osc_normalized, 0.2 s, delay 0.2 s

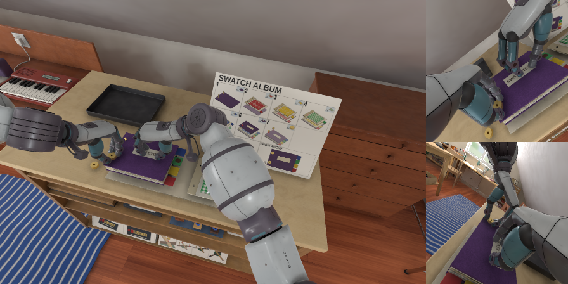R 693 4 99, -5 29 -96, -15 95 29, 27, tips 21 34 153, 30 81 155, 6 82 154. L 636 120 93, 0 -1 -100, -100 -3 1, 15, tips 21 -40 153, 34 -75 155, 9 -74 154. Base. Camera 369 -301 672, 61 19 -77, 37 -92 7

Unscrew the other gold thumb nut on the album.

[0.000, 0.000, 0.000, 0.000, 0.000, 0.000, 0.46, 0.000, 0.000, 0.000, 0.000, 0.000, 0.000, 0.000, 0.000, 0.000, -0.002, 0.003, 0.004, -0.002, 0.000, 0.454, 0.99, 0.000, 0.000, 0.000, 0.000, 0.000, 0.000, 0.000, 0.000, 0.000, 0.000, 0.000, 0.000]
